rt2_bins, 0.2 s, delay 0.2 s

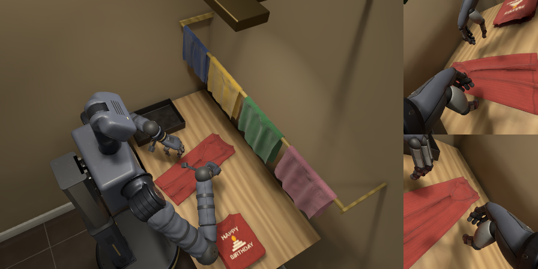R 429 -111 917, 0 -1 -100, 86 51 -1, 34, tips 15 23 124, 21 71 125, 4 72 125, -13 72 122, -28 74 109. L 350 91 913, 0 -1 -100, -79 62 0, 33, tips 15 -23 124, 21 -71 126, 4 -71 125, -13 -72 122, -28 -74 109. Base. Camera -44 -658 2248, 36 47 -81, 83 -56 4

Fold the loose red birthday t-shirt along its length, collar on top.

0 145 135 125 127 128 131 166 128 128 128 128 128 128 128 128 128 128 128 128 128 128 128 151 135 126 128 128 139 166 128 128 128 128 128 128 128 128 128 128 128 128 128 128 128 128 128 128
